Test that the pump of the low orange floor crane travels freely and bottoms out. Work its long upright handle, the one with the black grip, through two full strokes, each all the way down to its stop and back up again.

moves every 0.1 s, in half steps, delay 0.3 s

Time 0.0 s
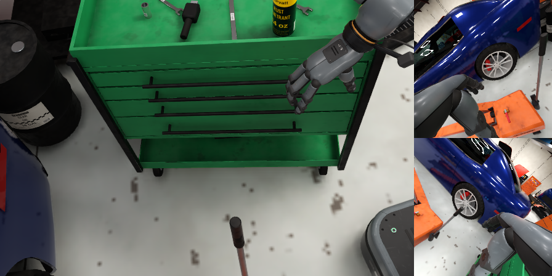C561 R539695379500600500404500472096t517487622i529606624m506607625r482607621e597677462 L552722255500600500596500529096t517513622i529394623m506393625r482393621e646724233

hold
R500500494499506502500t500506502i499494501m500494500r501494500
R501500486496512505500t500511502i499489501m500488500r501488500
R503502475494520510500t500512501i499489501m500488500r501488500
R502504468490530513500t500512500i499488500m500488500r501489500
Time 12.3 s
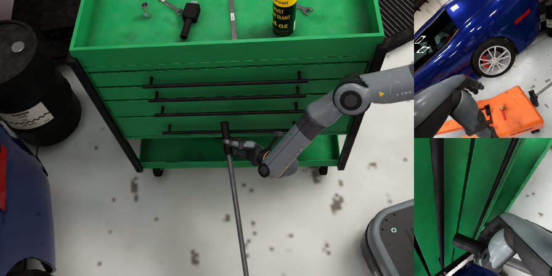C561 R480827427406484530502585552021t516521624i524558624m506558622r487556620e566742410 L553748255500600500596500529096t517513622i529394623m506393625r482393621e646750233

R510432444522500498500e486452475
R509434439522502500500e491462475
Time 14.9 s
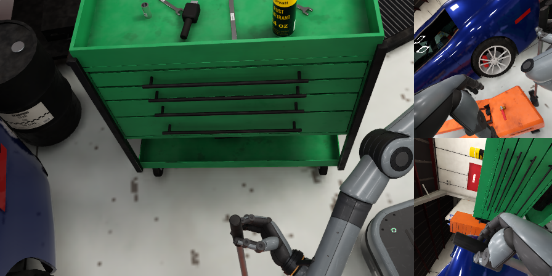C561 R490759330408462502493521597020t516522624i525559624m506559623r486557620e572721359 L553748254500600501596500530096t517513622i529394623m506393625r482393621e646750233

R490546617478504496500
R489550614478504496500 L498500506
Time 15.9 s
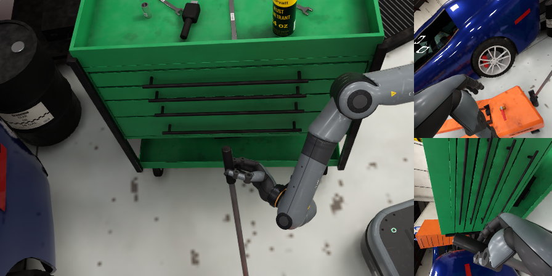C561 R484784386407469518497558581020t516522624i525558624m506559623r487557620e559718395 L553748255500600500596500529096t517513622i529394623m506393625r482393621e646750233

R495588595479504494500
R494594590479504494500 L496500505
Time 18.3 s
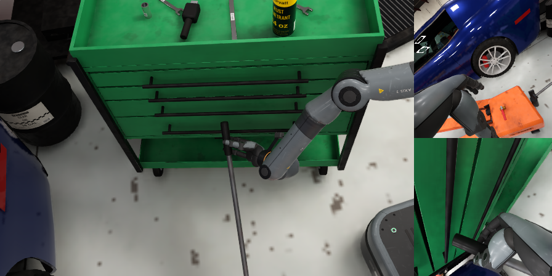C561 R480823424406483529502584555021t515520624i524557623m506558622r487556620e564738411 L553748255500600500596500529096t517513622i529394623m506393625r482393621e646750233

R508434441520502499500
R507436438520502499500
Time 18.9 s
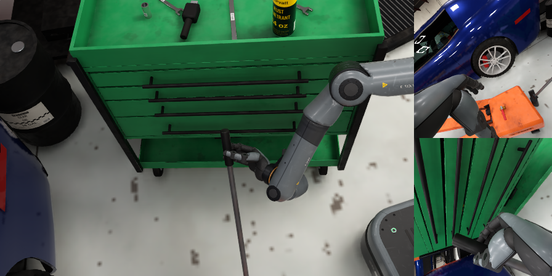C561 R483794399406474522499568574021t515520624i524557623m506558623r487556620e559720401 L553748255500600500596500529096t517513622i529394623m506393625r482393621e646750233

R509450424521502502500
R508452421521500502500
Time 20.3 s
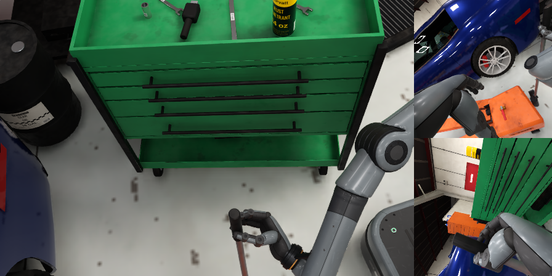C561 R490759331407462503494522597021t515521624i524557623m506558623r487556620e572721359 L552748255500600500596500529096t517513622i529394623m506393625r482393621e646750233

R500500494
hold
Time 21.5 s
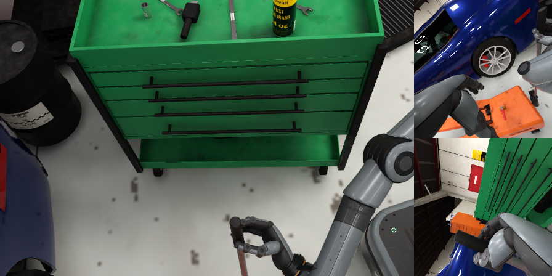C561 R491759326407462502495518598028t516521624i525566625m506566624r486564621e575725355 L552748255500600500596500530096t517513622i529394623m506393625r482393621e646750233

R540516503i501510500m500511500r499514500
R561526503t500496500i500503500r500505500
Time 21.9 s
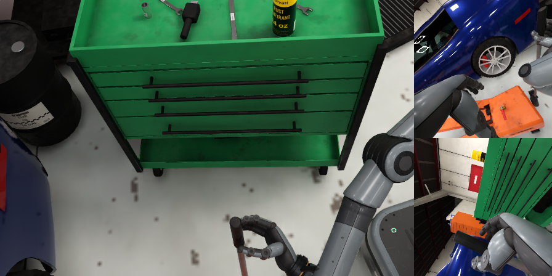C561 R495760326407463502495518598057t517510624i527584625m506583624r484584620e574723355 L552748255500600500596500529096t517513622i529394623m506393625r482393621e646750233

R552520499e507498492
R526510500e509498488
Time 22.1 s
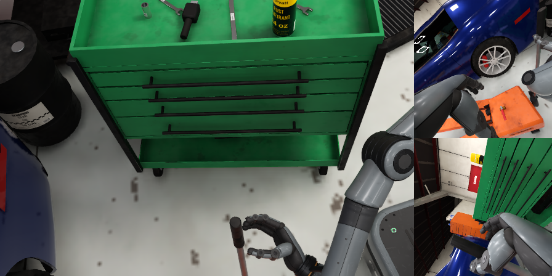C561 R502764326407463502495518598061t517508624i527585625m506585624r484587620e574722356 L552748255500600500596500529096t517513622i529394623m506393625r482393621e646750233

R509502499e506500491
Re501502498
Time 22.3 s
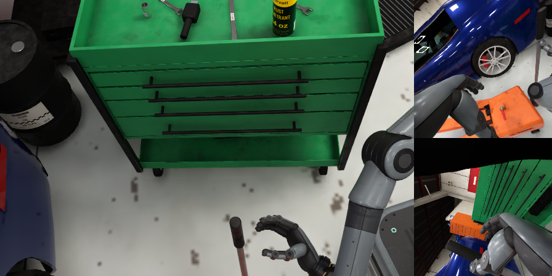C561 R508766326407463502495518598061t517508624i527585625m506585624r484586621e574722356 L552748255500600500596500529096t517513622i529394623m506393625r482393621e645750233

hold
hold
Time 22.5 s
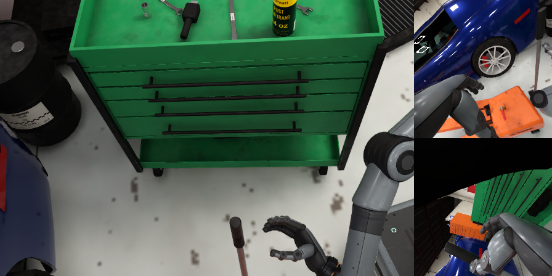C561 R511767326407463502495518598061t517508624i527585625m506585624r484586621e575722354 L552748255500600500596500529096t517513622i529394623m506393625r482393621e646750233

hold
R500500500
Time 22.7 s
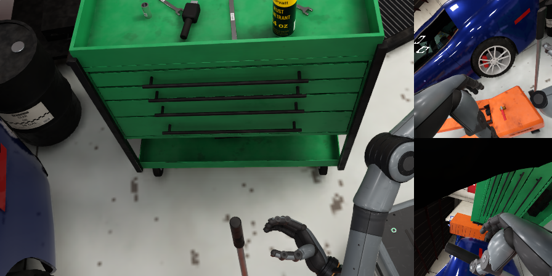C561 R511767326407463502495518598061t517508624i527585625m506585624r484586621e575722354 L552748255500600500596500529096t517513622i529394623m506393625r482393621e646750233

hold
hold
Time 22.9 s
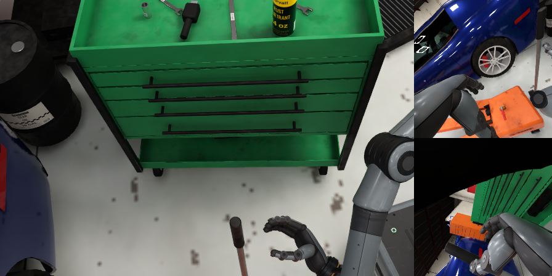C561 R511767326407463502495518598061t517508624i527585625m506585624r484586621e575722354 L552748255500600500596500529096t517513622i529394623m506393625r482393621e646750233

hold
hold
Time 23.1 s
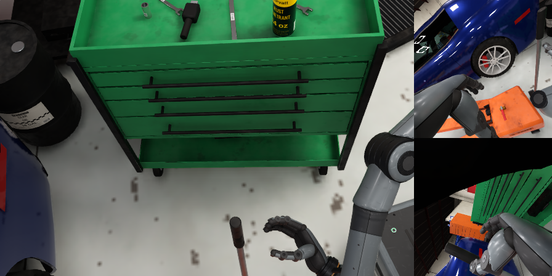C561 R511767326407463502495518598061t517508624i527585625m506585624r484586621e575722354 L552748255500600500596500529096t517513622i529394623m506393625r482393621e646750233

hold
hold
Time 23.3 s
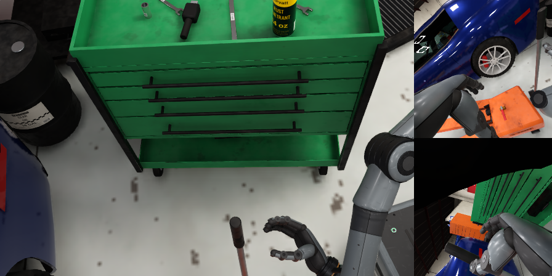C561 R511767326407463502495518598061t517508624i527585625m506585624r484586621e575722354 L552748255500600500596500529096t517513622i529394623m506393625r482393621e646750233

hold
hold
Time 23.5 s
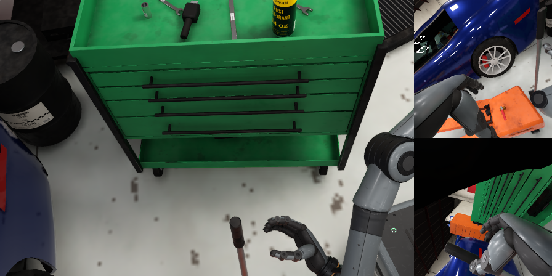C561 R511767326407463502495518598061t517508624i527585625m506585624r484586621e575722354 L552748255500600500596500529096t517513622i529394623m506393625r482393621e646750233

done
